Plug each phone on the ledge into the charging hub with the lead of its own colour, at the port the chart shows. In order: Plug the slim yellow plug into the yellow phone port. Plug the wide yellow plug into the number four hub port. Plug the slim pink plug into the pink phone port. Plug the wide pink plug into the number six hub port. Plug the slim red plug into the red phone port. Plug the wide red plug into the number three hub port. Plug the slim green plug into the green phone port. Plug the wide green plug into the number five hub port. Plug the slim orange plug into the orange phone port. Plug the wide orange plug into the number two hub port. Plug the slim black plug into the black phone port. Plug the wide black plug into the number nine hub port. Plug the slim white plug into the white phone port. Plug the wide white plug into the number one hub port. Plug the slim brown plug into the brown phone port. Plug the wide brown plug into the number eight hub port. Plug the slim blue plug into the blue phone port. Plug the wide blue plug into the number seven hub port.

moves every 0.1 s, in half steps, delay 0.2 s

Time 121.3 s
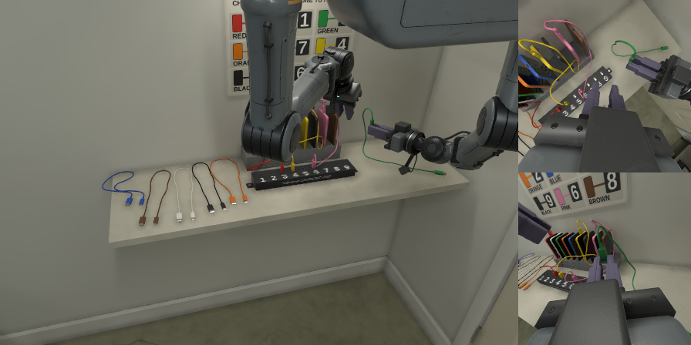C533 R583641526436505577577501564011e617585421 L567626519532586541578501437021e511587418

L548526525497516500500
L532534519500508500500
L519534512500502500500
L510526510
L507516507e492498514
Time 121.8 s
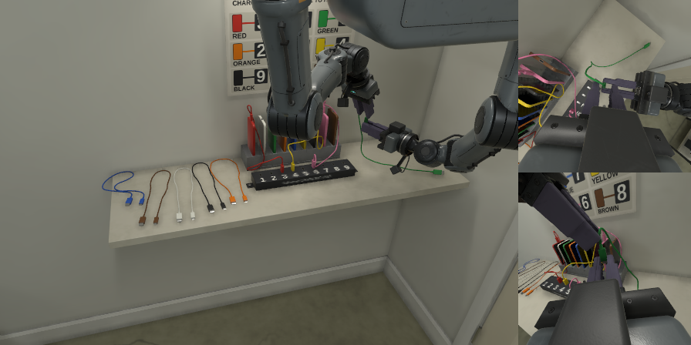C533 R581640526435500576576500565011e617585423 L580631525537587533565500424021e516584430

L503508503
hold
hold
L500500500500500500479
hold
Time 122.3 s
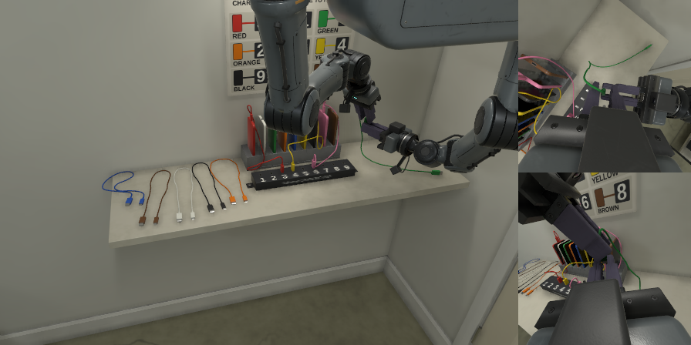C533 R581640526435500576576500565011e617585423 L582634526538587533566500425021e515583432

hold
hold
hold
hold
hold
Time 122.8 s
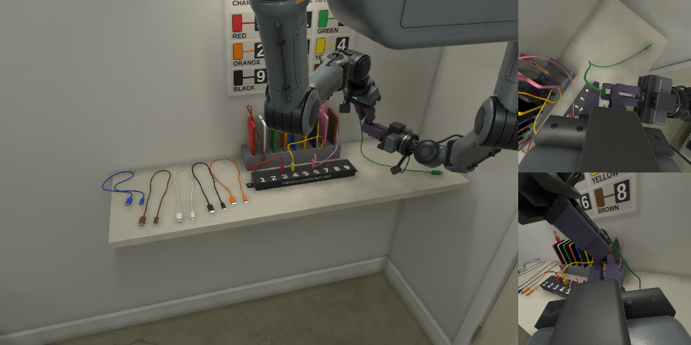C533 R581640526435500576576500565011e617585423 L582634526537587533566500425021e515583432

hold
hold
hold
hold
hold
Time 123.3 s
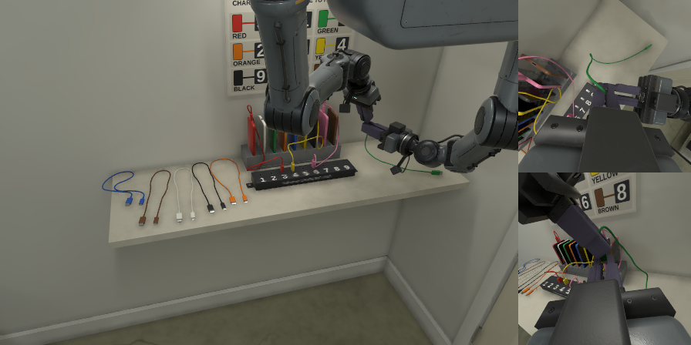C533 R581640526435500576576500565011e617585423 L582634526537587533566500425006e515583432

hold
hold
L501500499
hold
hold
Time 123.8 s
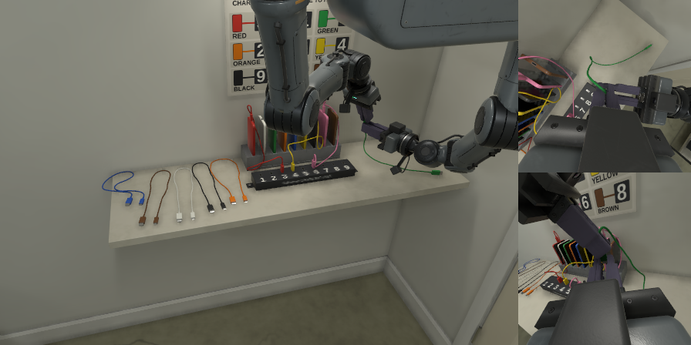C533 R581640526435500576576500565011e617585423 L582634526537587533566500425006e515583432

hold
hold
hold
R499500501500500500514
R499500501500500500511
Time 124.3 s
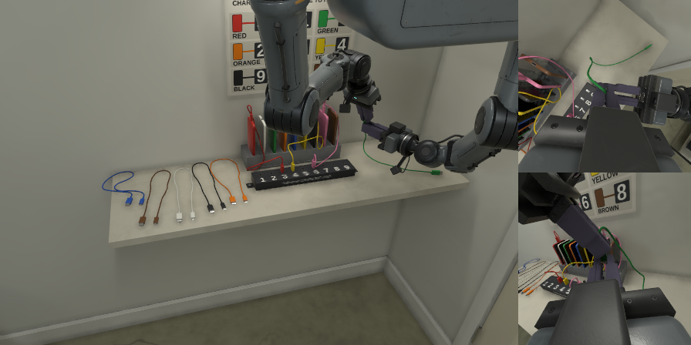C533 R581640526435500576576500565011e617585422 L582634526537587533566500425006e515583432

hold
hold
hold
hold
R504500496
R515500484
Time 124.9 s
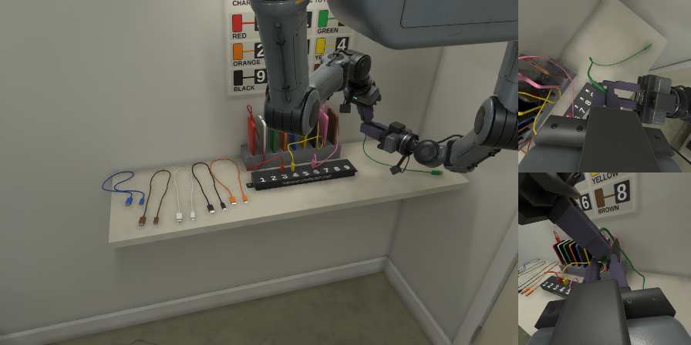C533 R580640526435500576576500565022e617585423 L582634526537587533566500425006e515583432

R527504474498500496500
R544512470494496489500
R554520474488492481500
R553522490483490474500 L501500501
R545524504482490472500
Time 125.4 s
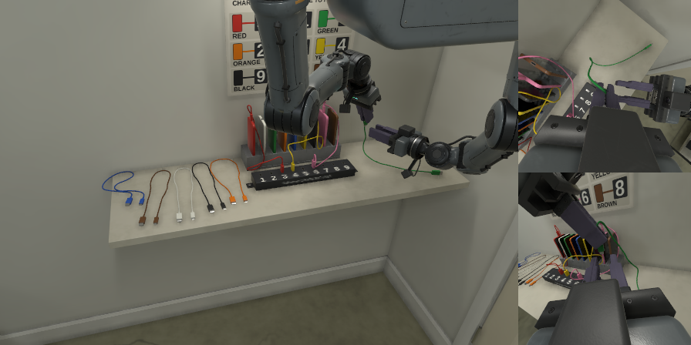C533 R590642520433509574574497567022e622584417 L582634526538587533566500425006e515583432

R541526511483490471500
R541528511483490471500
R541528508482490470500
R541526508482490470500e527500515
R541526508482490472500e528500517
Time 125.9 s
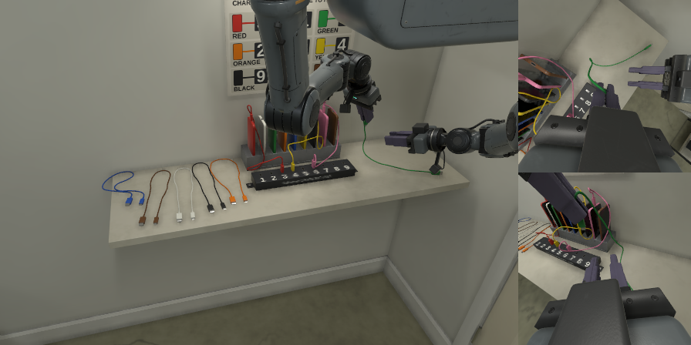C533 R602650522433540563565490575022e631584417 L582634526538587533566500425006e515583432

R541526508482490472500e532500521 L500500500
R543526507482488470500e536500523
R546526507482488470500e536500526
R546524507481490471500
R544524508481490471500
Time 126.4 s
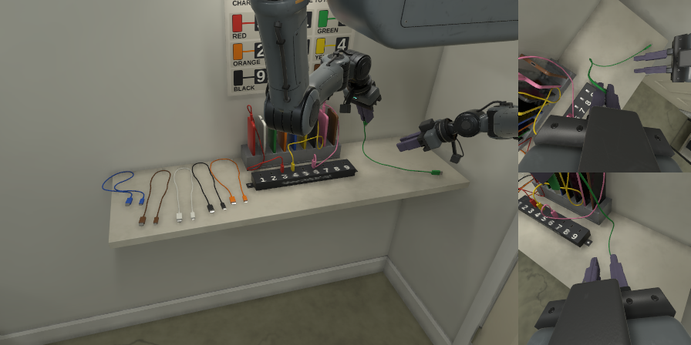C533 R615658524444569545552487584022e640584423 L582634526537587533566500425006e515583432

R544524508483490471500
R546524507483490471500
R547524505482490470500
R548522507482490470503
R547520508481490471500
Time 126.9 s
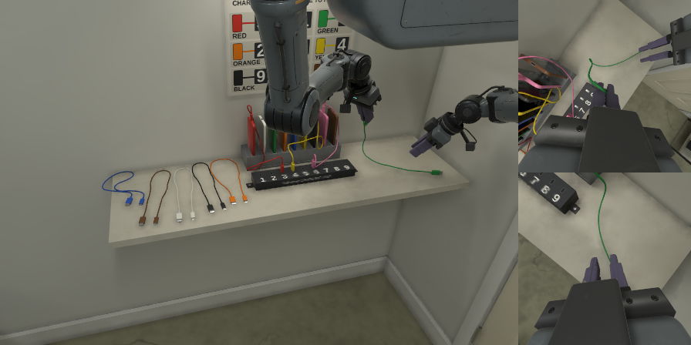C533 R626664526460587529542489590022e649583433 L582634526537587533566500425006e515583432

R546522507481490471500
R547522508483488471500
R547520505483488471500
R547518505482490472500
R541516506483492474500
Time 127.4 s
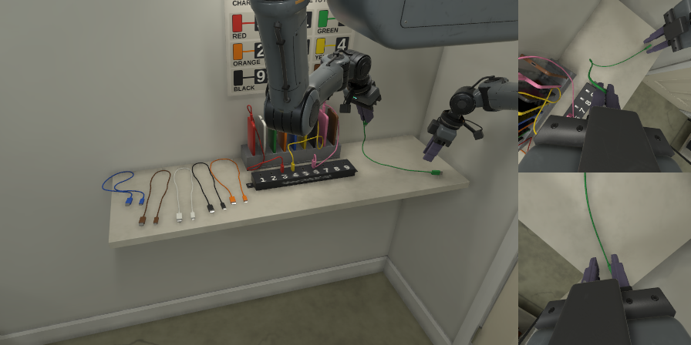C533 R639670528484598510529495595025e655581446 L582634526537587533566500425006e515583432

R531512505489494479500
R520508502492496488500
R510504501495498493500
hold
hold
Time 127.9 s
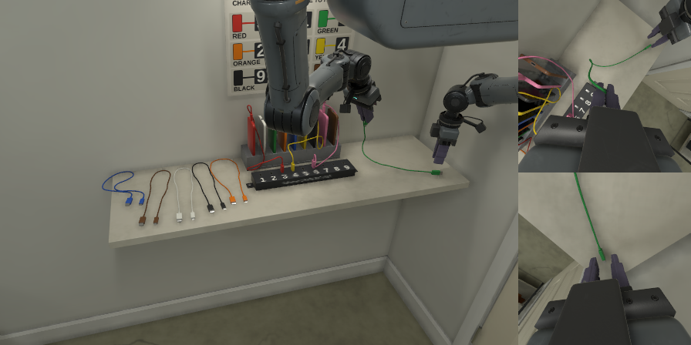C533 R647672529500600500524500597025e656579454 L582634526537587533566500425006e515583432

hold
hold
Re491504495
Re480510489
Re474512487
hold
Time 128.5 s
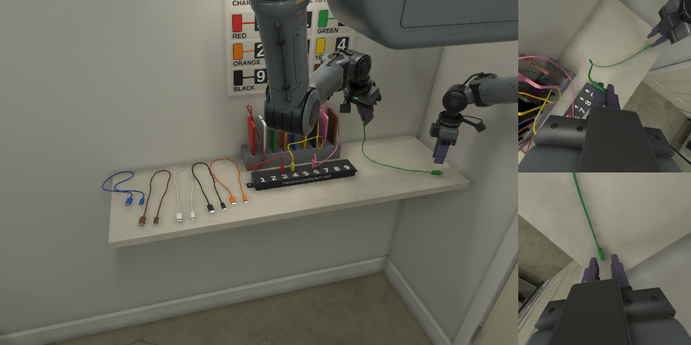C533 R647672529500600500524500597025e654580453 L582634526537587533566500425006e515583432

hold
Re494502497
hold
hold
hold
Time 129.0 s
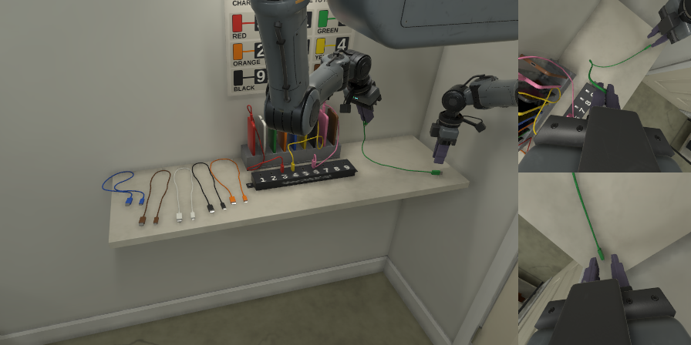C533 R647672529500600500524500597025e651581452 L582634526537587533566500425006e515583432

R506506497500496500500
R511514494500490500500
R518526489500484500500
R521536489500480500500
R518538489500484500500
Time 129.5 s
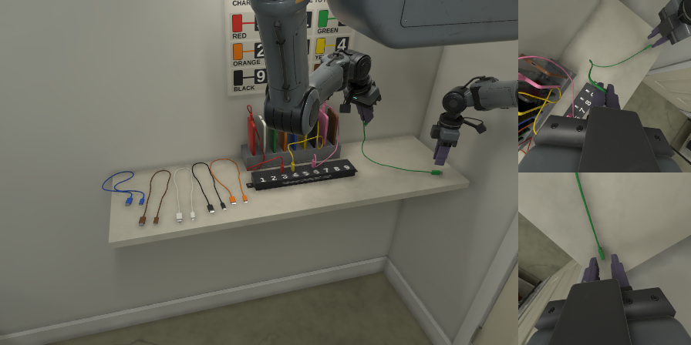C533 R648675528500600500519500598025e654580453 L582634526537587533566500425006e515583432

R510534495501490501500
R504528498
R501520499500500500500
R500512500
R500504500
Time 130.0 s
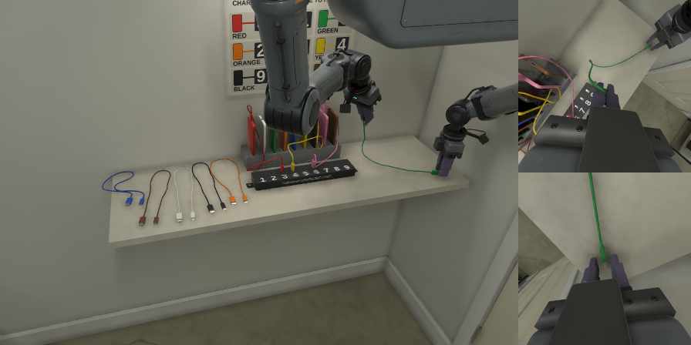C533 R652684526500600500509500600025e656579456 L582634526537587533566500425006e515583432

hold
R500500500500500500475
hold
hold
hold
